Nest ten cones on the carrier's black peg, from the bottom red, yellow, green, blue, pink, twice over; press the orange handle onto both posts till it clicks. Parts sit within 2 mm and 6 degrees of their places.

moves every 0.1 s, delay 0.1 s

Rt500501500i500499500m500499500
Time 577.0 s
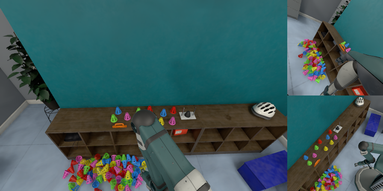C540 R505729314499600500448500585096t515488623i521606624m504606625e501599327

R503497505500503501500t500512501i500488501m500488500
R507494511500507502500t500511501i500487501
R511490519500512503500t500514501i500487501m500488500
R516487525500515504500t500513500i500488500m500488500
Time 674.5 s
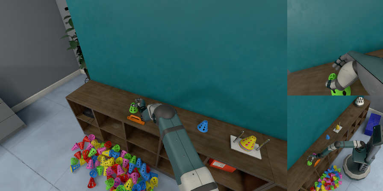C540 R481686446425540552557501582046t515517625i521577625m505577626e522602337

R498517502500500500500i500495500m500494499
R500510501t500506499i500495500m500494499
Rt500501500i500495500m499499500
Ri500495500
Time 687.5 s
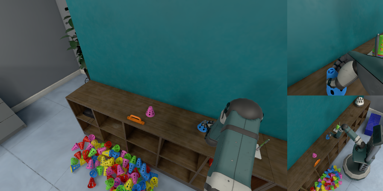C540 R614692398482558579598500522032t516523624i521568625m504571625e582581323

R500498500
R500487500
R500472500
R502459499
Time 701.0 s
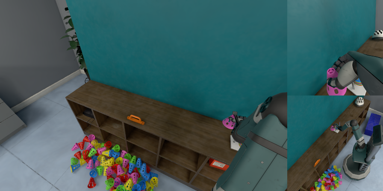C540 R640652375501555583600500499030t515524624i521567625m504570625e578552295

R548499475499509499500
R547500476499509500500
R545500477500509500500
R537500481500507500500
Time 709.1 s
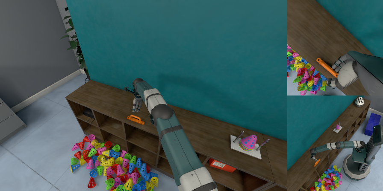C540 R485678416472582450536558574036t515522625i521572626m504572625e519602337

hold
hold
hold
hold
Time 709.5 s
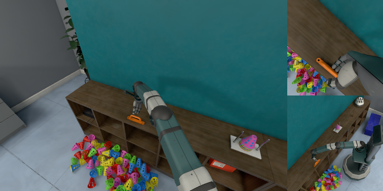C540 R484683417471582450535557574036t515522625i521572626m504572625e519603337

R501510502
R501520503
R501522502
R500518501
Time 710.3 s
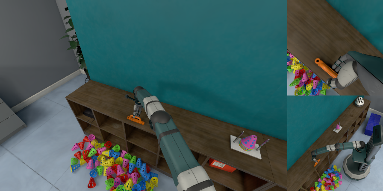C540 R485695418471582450535557574036t515522625i521572626m504572625e519613338

hold
Rt500505500i500494500m500495500
hold
Rt500505500i500493500m500495500
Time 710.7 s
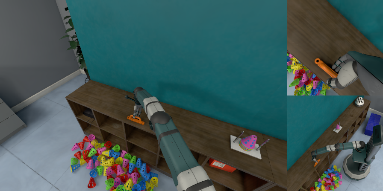C540 R485696418471582451536557574031t515524625i521569626m504570625e519614338

Rt500505500i500493500m500495500
Rt500505500i500493500m500495500
Rt500505500i500493500m500495500
Rt500504500i500493500m500495500
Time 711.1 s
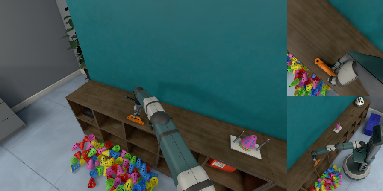C540 R485696418471582451536557574019t515529625i521562626m504564625e519614338

Rt500505500i500493500m500495500
Rt499500500i500498499m500495500
Rm500495500
Rt500500499m500495500
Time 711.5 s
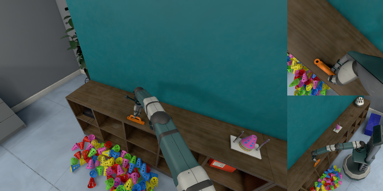C540 R485696418471582451536557574012t515531625i521557627m504558625e519614338

Rt501507499i500494499m500500499
Rt501512497i500491498m500499499
Rt501517496i499489497m500498498
Rt501516495i499489496m500496498
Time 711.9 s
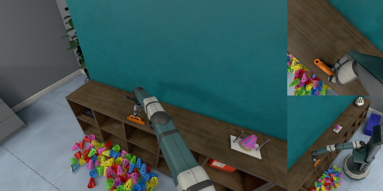C540 R485696418471582451536557574010t515532625i521556626m504557625e519614338

hold
hold
hold
R500485500
R500469500
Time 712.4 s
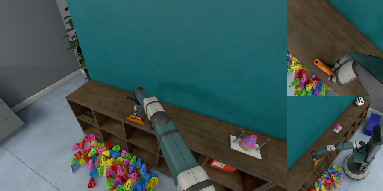C540 R485695418471582450536557574009t515533625i521556626m504557625e519614338

R500456499
R501449500
R503444499
R507445498499503500500
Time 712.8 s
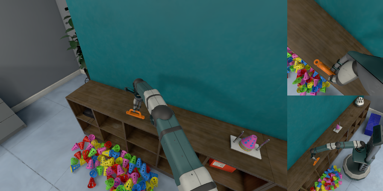C540 R485675418471582451536557574009t515533625i521556626m504557625e519603337

R517454494499508500500
R527465491499511500500
R533478489499514500500
R535491489499515500500
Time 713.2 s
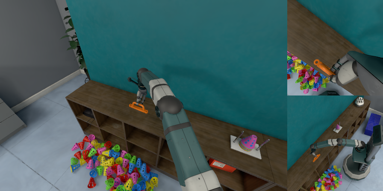C540 R493657415465582455545557569009t515533625i521556626m504557625e523586333

R535498489499515500500
R535499489499516500500
R534500489499516500500
R534500489499515500500
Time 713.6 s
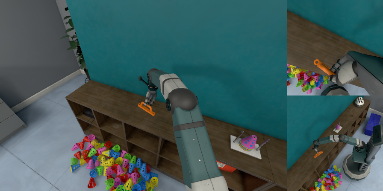C540 R508656410454581463559558555009t515533625i521556626m504557625e531574327

R534500489500515500500
R534500489500516500500
R533500489499516500500t503514496i499488496m501495498
R533500489499515500500
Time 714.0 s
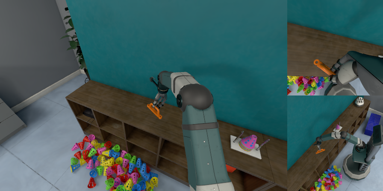C540 R520656407447581474569559542009t515533625i521556626m504557625e538566322

R533500489499515500500
R533500489499516500500
R532500489500516500500
R532499489500516500500
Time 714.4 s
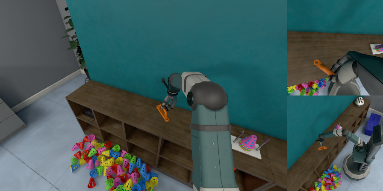C540 R536656402442580488578560521009t515532625i521556626m504557625e544561318

R531500489499515500500
R531500489499515500500
R531500489499516500500
R531499489500516500500
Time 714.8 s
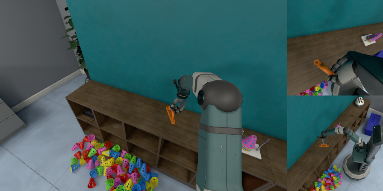C540 R550656397440580501580560502009t515532625i521556626m504557625e549557314

R531500489500516500500
R531500489499515500500
R531500489499515500500
R530500489499516500500
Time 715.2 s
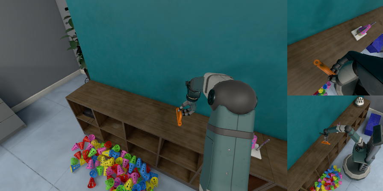C540 R563656393442580515578560483009t515532625i521556626m504557625e554555311

R530500489500516500500
R530500489500516500500
R530500489499516500500
R530500490499515500500
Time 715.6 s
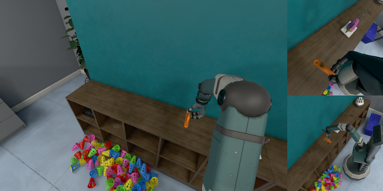C540 R575656389446580527572560467009t515532625i521556626m504557625e559553308

R530500490500515500500
R530500489500516500500
R530500489499516500500
R530500490499516500500
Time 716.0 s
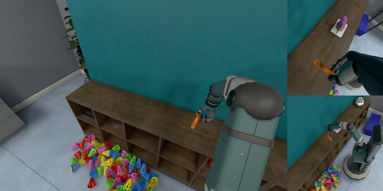C540 R590656385455580540561560448009t515532625i521556626m504557625e563553305

R530500490500516500500
R529500489500516500500
R530500489499515500500
R530500490499515500500
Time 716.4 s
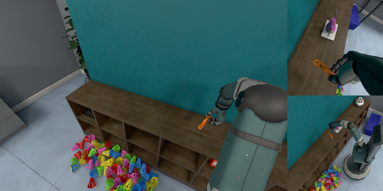C540 R603656380465580549546560435009t515532625i521556626m504557625e568553304

R530500490500516500500
R530500490500516500500
R531500490500516500500
R531500490500516500500
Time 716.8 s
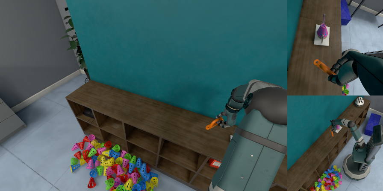C540 R617657376477580555529560426009t515532625i521556626m504557625e573554302

R530500489499516500500
R531500490499516500500
R531500490500516500500
R531500490500515500500
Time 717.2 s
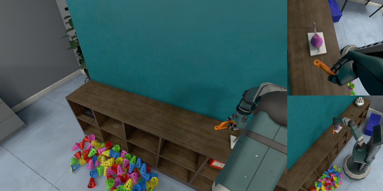C540 R631657372491580559510559420009t515532625i521556626m504557625e579556302

R531500490500515500500
R532500490500516500500
R532500490500516500500
R533500490500516500500
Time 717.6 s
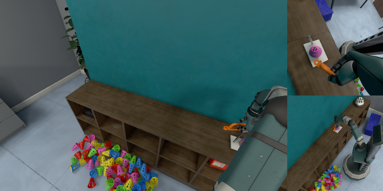C540 R645657367505581559491559420009t515532625i521556626m504557625e585560301

R533500490500516500500
R533500490499516500500
R533500490499516500500
R533500490500515500500
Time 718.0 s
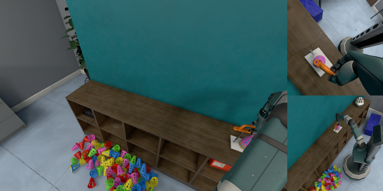C540 R660657362518581555472558424009t515532625i521556626m504557625e592565301

R528500492500513500500
R521500493500510500500
R512500496500506500500
hold
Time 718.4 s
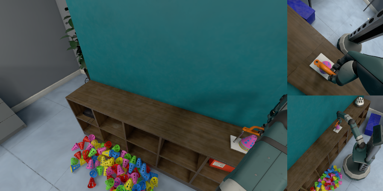C540 R671657359527582551460558429009t515532625i521556626m504557625e599572301

hold
hold
hold
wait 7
R499502501499500501500
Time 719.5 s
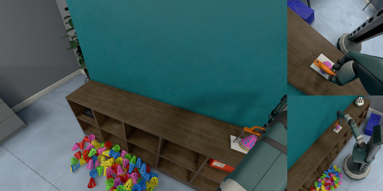C540 R672657359528582551459558430009t515532625i521556626m504557625e599572301

R498504501499501502500
R498505501499501502500t504515496i499488495m500496498
R499504500
R500504500
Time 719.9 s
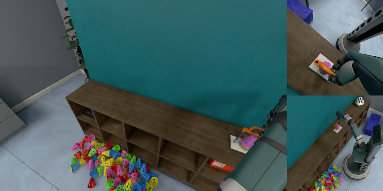C540 R671659359527583549457556429009t516532625i522555626m504557625e600574302

R500505500500500500500
R500506500
R500506500
R500506499
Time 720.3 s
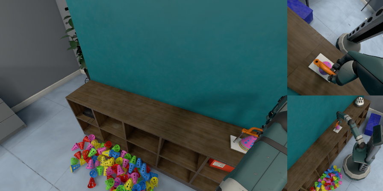C540 R671661359527583549457556429009t515532625i522555626m504557625e600575302

R501507499
hold
hold
R501501500
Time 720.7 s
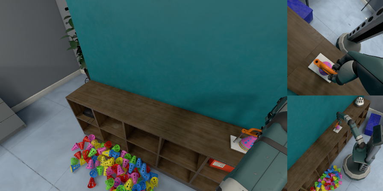C540 R671662359527583549457556429005t516534625i522552625m504555624e601575303

Rt501510497i499491497m500498500
hold
R500500500
Rt502511496i498490496
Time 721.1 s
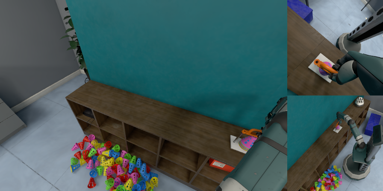C540 R671663359527583549457556429000t516538624i522552625m504553624e601576303

hold
hold
R500498500499501501500
R501497501
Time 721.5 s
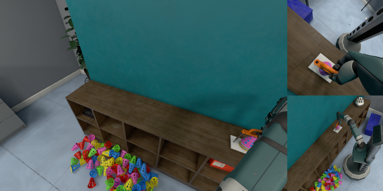C540 R671663359527583549457555429000t516538624i520552625m504553624e601576303

R501498501499501501500
R500499501499502501500t502510497m500498499
R500500502
R500500502499502501500
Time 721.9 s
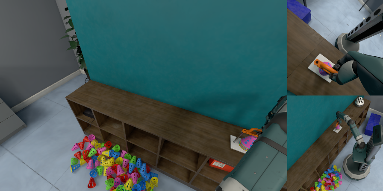C540 R672662359527584547454554429000t516538624i520552625m504552624e601577303

R501500501499502501500
R501499501499502501500
R501500501499502501500
R501500502499502501500
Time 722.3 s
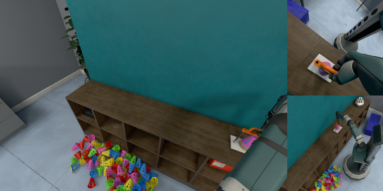C540 R672662360527585545451552430000t516538624i520552625m504552624e602579304

R501500502499502501500
Rt501510497
R500500501500501500500
hold
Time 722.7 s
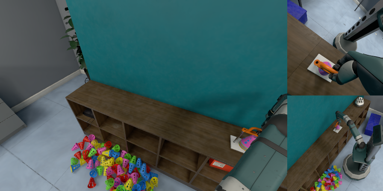C540 R672662360527586543449551430000t516538624i520552625m504552624e603582305

hold
hold
hold
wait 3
R500499500499500501500
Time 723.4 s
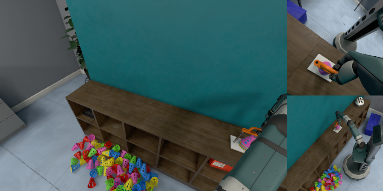C540 R672662361527586543449551431000t515538624i520552625m504552624e603582305

hold
hold
hold
hold
R500500499500500501500
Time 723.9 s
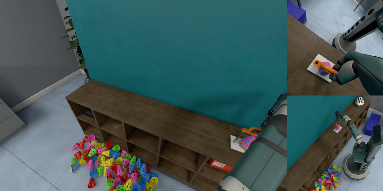C540 R672662361526587542448550430000t515538624i520552625m504552624e603583306

R500499499499500501500t501510497i500491496m500498498
R500499500
hold
hold
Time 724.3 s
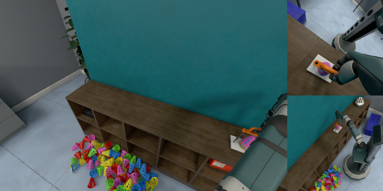C540 R672662360526587542448549430000t515538624i521551625m504552623e603583306

hold
R500500500499500501500
hold
hold
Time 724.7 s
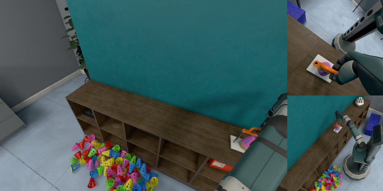C540 R672662360525588541448548430000t514538624i521551625m504552623e604584306

hold
hold
R500499500499500501500
R500500499i499493497
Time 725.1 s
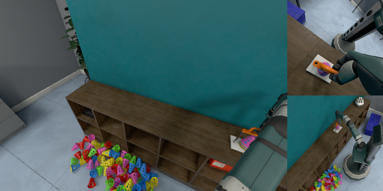C540 R672662360525588541447548430000t514538624i521551625m504552623e604585306

R500501500
R500501500
R500501500
R500502500
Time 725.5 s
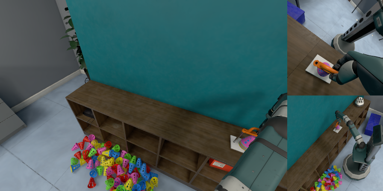C540 R672662360524588540447546429000t514538624i520551625m504552623e604586307

hold
R500501500
hold
hold
hold
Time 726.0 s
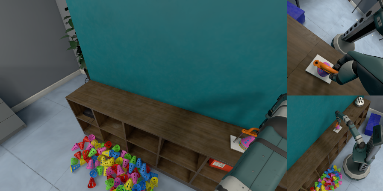C540 R672663360524588540447546429000t514538624i520551625m504552623e604586307

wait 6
R500499500500501500500
hold
hold
hold
R500500500500501499500
